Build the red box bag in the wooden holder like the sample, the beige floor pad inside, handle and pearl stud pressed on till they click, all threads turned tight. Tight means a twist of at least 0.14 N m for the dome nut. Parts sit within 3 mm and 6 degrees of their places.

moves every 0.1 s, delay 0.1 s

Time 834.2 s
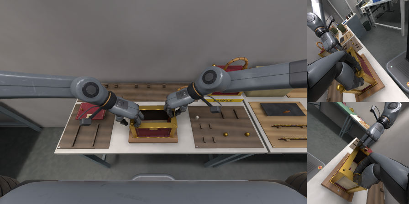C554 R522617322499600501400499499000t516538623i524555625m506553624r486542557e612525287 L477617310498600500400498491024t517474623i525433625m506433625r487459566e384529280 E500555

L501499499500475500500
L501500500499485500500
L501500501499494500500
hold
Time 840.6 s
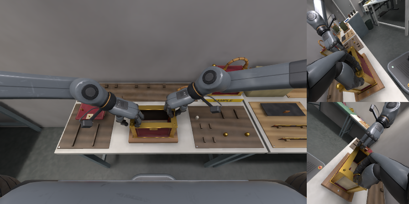C554 R522617322499600501400499499000t516537623i524555625m506552623r486542557e612525287 L477617310498600500401498487025t517473623i525432625m506433625r487460567e384528279 E500555

L501500500500478499500
L501500500499487500500
hold
hold
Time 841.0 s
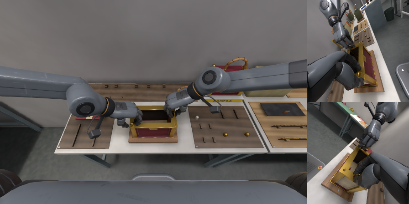C554 R522617322499600501400499499000t516537623i524555625m506552623r486542557e612525288 L477617310499600500408499462025t517473623i525432625m506433625r487460567e386520279 E500555

L500500500500500500500
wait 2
Lt500497500i500504500m500504500
L500501501500501500500t500495500i499506500m500505500
L500501501500502500500m500505500
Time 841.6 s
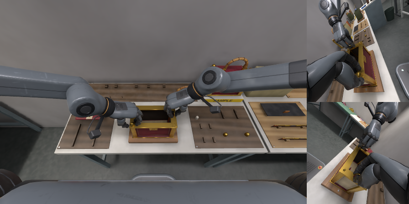C554 R522617322499600501400499499000t516537623i524555625m506552623r486542557e612525287 L477617310499600500407499462021t517472623i525434625m506435625r487460567e386520279 E500555

Lt500496500i500505500m500504500
L500500501500501500500t500498499i500502499m500502499
L500500501500503500500t501488496i499507497m500506497r500500498
L499500501500512500500t502479492i499511496m500510495r500500497
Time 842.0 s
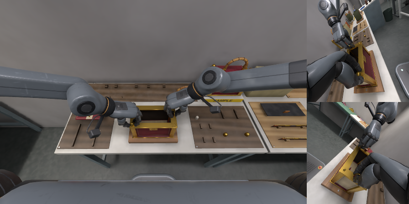C554 R522617322499600501400499499000t517537623i524555625m506553623r486542557e612525287 L478618310499600500407499464014t517469623i525438625m506438625r487460567e386521279 E500555

L499500501500521500500t502478491i499512496m500510495
L499500501500531500500t502477491i499513496m500511495r500500497
L500500501500541500500t502479492i499513495r500500497
L501499501500548499500r500500497
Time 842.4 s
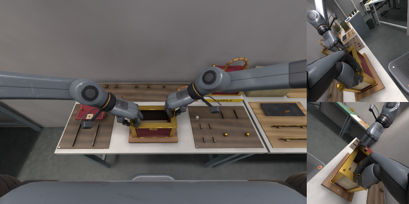C554 R522617322499600501400499499000t516537623i524555625m506552623r486542557e612525287 L477618310498600500400498500010t518465622i525438625m506439624r487459563e384527279 E500555

L501499500500553499500t501481493m500510496r500500497
L501499500500555500500t501482493i499511496m500509496
L501499500500556500500m500508496r500499497
L501499500500556500500t501483494i499509497e538502537
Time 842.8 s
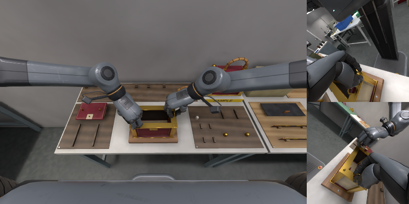C554 R522617322499600501400499499000t517537623i524555625m506552623r486542557e612525287 L478617310500600500429500571011t517466623i525439624m506439624r487459559e391534291 E500555

L501499500501556500500t501484494m500507497r500499498
L502499500501556501500r500499499
L502499499501556501500r500499499
L501499499501556501500t501483494
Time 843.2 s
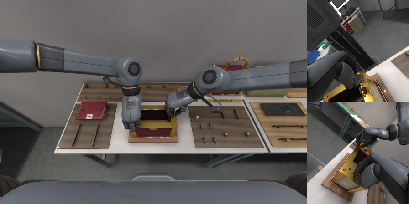C554 R522617322499600501400499499000t517537623i524555625m506552623r486542557e612525287 L478617310500600500504500600011t518467623i525439624m506440624r487458557e407535306 E500555

L501499499501556501500
L501499499501556501500e535488512
L501499498501556501500
L501499498501556501500
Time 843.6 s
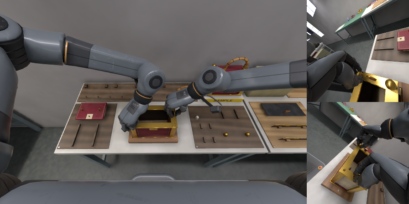C554 R522617322499600501400499499000t517537623i524555625m506552623r486542557e612525287 L478617310500600500576500565011t518467623i525439624m506440624r486457557e422533313 E500555

L501499498500556500500
L500499498500556500500e515479499
Ri498474486 L500499498501557500500
L500499498501553500500
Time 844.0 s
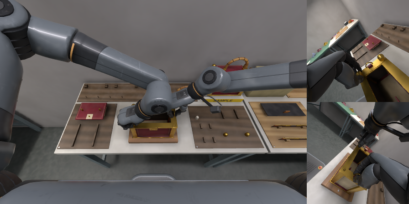C554 R522617322499600501400499499000t517537623i524555625m506552623r486542557e612525287 L479617310500600500599500488011t518466622i525438624m506440624r486457557e431526314 E500555

L500499498501543500500
L499499499501530500500t500483494i499511496m500508496
L499499499501515500500
hold
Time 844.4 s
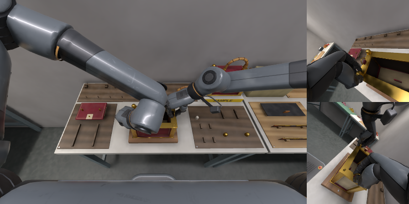C554 R522617322499600501400499499000t517537623i524555625m506552623r486542557e612525287 L479617310499600500578501438011t518466622i525438624m506439624r486457557e431519312 E500555

hold
Lt500486495i499510497m500507497
L499499500500497499500t500494498i500504499m500503499
L499499500501486499500t500501500i500499500m500499500
L499499500501473500500t500501500i500499500m500499500
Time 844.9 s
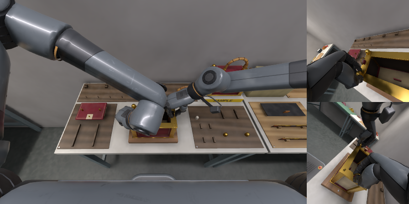C554 R522617322499600501400499499000t517537623i524555625m506552623r486542557e612525287 L479617310499600500578501438012t518466622i525438625m506439624r486457557e430519312 E500555

L500499500500459500500t500501500i500498500m500498500
L500500501500449499500t500501500i500498500m500498500
L499500502500445500500t500503500i500498500m500497500e493518503
L499499502500444500500
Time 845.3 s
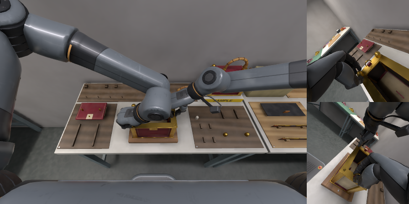C554 R522617322499600501400499500000t517537623i524555625m506552623r486542557e611525287 L478617310500600501599500489016t518468623i525435625m506437624r486457557e431526314 E500555

L500497501500445500500
L500495501500445500500t500501500m500498500r500501504
L499495501500445500500t499502500r500502506e470507491
L498496501500445499500t499502501r500502507e467504487
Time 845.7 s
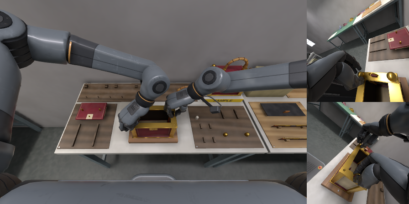C554 R522617322499600501400499499000t517537623i524555625m506552623r486542557e612525287 L478615310499600501575500566021t518471623i525433625m506435624r487458557e424532313 E500555

L499498501500445499500t499502501i500499500r500501505
L499499500500445500500r500500504
L499500500500445500500m500499500
L499501500500445499500
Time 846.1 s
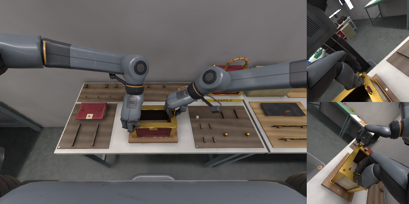C554 R522617322499600501400499499000t517537623i524555625m506552623r486542557e612525287 L478614310499600501503499600024t517473624i525433625m506433624r487460565e409534307 E500555

L499503499501445499500e460496466
L499505499501445500500
L499506499500444500500
L500506499501445499500
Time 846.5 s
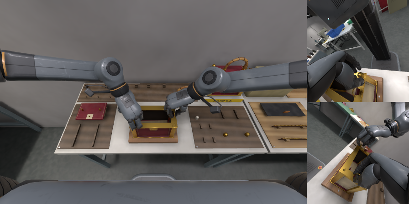C554 R522618322499600501400499500000t517537623i524555625m506552623r486542557e612525287 L478616310498600500428499570025t517474624i525432625m506432624r487459566e393534293 E500555

L500504498501449499500
L501502498501452499500e489481474
L502500499501460499500
L502499499501469500500
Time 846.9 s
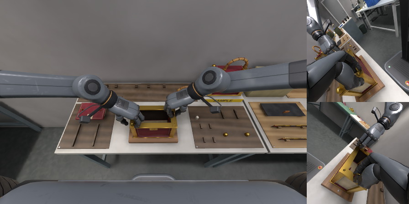C554 R522617322499600501400499500000t517537623i524555625m506552623r486542557e612525288 L477618310498600500400498499025t517474624i525432625m506432624r487459566e385528280 E500555

L501500499500475500500
L501499500499484499500
Le505491502
hold
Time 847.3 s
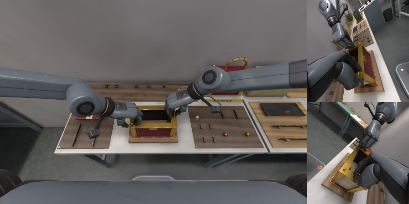C554 R522617322499600501400499500000t517537623i524555625m506552623r486542557e611525287 L477617310499600501407500463025t517474624i525432625m506432624r487459566e386520278 E500555

L500501500500500501500
hold
L500500500
Lt500498500i500503500m500501500
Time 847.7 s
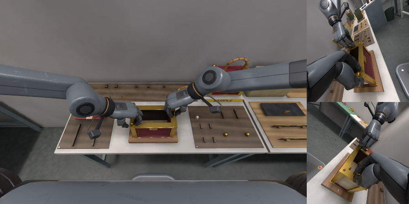C554 R522617322499600501400499500000t517537623i524555625m506552623r486542557e612525287 L477617310499600500408499462025t517474624i525432625m506432624r487459566e387518279 E500555

Lt500495500i499506500m500504500
L500501501500501500500t500495500
L500501501500502500500t500495500i500505500m500504500
L500501501i500501499m500504500
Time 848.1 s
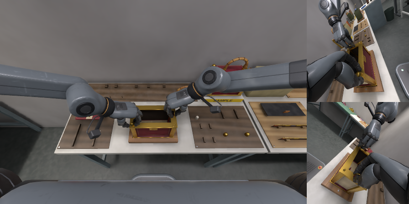C554 R522617322499600501400499500000t517537623i524555625m506552623r486542557e612525287 L477617310499600500407499462017t517470624i525437625m506436624r487459566e387519279 E500555

L500500501500501500500t501494498i500505498m500502499
L500500501500502500500t501488496i499508498m500504498r500500497
L500500501500510500500t501486495i499509497m500505497
L500500501500519500500t501486496i499509498m500506498r500500497
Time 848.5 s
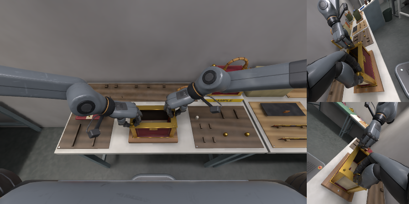C554 R522617322499600501400499500000t517537623i524555625m506552623r486542557e612525287 L477617310499600500406499465013t517467623i525438625m506438624r487459566e387520279 E500555

L499500501500529500500t501486495i499510497r500500497
L500500501500539500500t502484495i499511497m500507498
L500500501500547499500t502483494i499512496m500508497r500500497
L500500501500552499500t502485495i499511496m500507497r500500497
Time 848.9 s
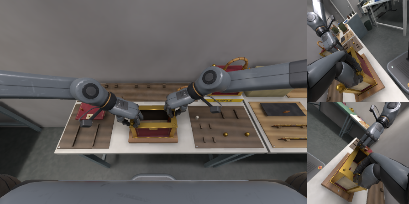C554 R522617322499600501400499500000t517537623i524555625m506552623r486542557e612525287 L477617310498600500400498505011t517466623i525439625m506438624r487459561e385528281 E500555

Rt507537480m500480486 L501500501500555500500t501487496i499510497m500506498
L501499500500556500500t501488496i499509497m500505498r500499498
L501499500500556500500t501488496i499508497m500504498r500499498
L502499500501556500500t501489497i499507498
